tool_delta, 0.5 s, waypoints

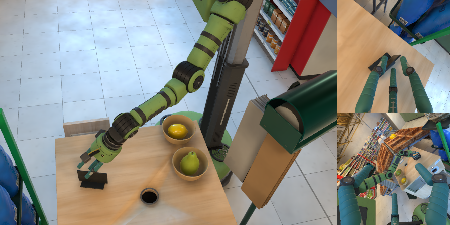R -119 553 1160, 9 23 -97, -97 25 -3, 102. L -186 977 615, -55 82 -18, -83 -50 25, 35. Camera 1469, 6 74 67, 100 -9 0

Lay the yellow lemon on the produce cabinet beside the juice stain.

R500500500500500500501 L505508467500500500504
